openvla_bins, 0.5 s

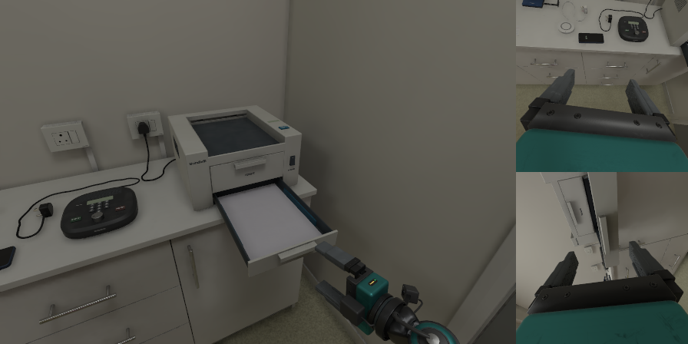R 136 200 528, -55 -26 79, 10 92 37, 94. L -486 163 172, -25 16 95, 95 -13 27, 94. Camera 504, 0 -86 -50

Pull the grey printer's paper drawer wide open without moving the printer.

done
